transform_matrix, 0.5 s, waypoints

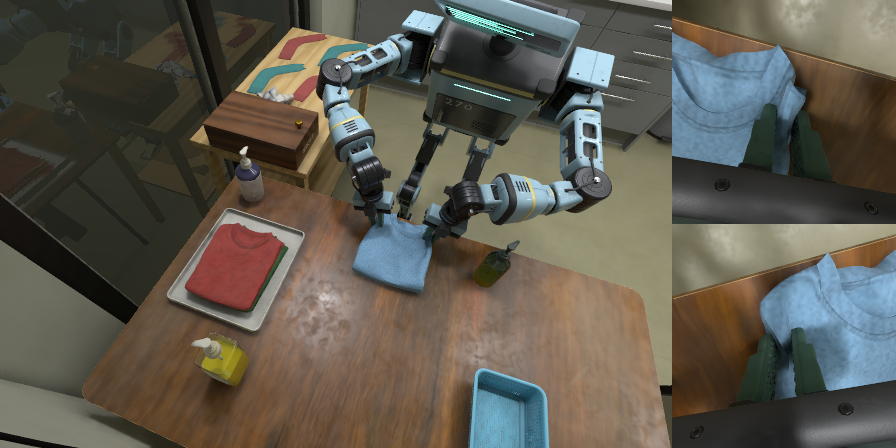R 586 -141 19, -3 26 -97, -10 96 26, 15. L 566 21 19, 2 -20 -98, -10 97 -20, 15. Base. Camera 1197 -29 871, -53 -22 -82, -43 90 4
right matrix: -0.995 -0.098 -0.028 0.586 -0.102 0.960 0.261 -0.141 0.001 0.262 -0.965 0.019; gripper: 0.015
left matrix: -0.995 -0.095 0.023 0.566 -0.098 0.975 -0.202 0.021 -0.003 -0.203 -0.979 0.019; gripper: 0.015
base: 0.000 0.000 0.000

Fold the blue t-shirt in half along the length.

right matrix: -0.995 -0.098 -0.031 0.586 -0.103 0.959 0.265 -0.135 0.003 0.267 -0.964 0.020; gripper: 0.008
left matrix: -0.995 -0.096 0.021 0.566 -0.098 0.974 -0.204 0.016 -0.001 -0.205 -0.979 0.018; gripper: 0.008
